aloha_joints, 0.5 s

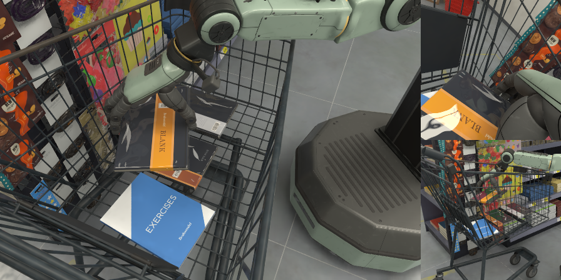R joints 4 22 78 -8 -63 15, 733 -54 687, 1 2 -100, 95 -30 0, 115, tips 19 -18 144, 27 134 142, 5 133 144, -16 133 142. Torso joints 545. Camera 793 431 1227, -22 -59 -78, -94 35 0
[0.074, 0.384, 1.353, -0.140, -1.106, 0.263, 1.00, 0.019, -0.018, 0.144, 0.027, 0.134, 0.142, 0.005, 0.133, 0.144, -0.016, 0.133, 0.142, 0.545]

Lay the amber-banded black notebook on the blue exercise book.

[0.112, 0.438, 1.231, 0.150, -1.036, -0.201, 1.00, 0.018, 0.006, 0.149, 0.027, 0.126, 0.145, 0.005, 0.126, 0.146, -0.015, 0.127, 0.144, 0.545]
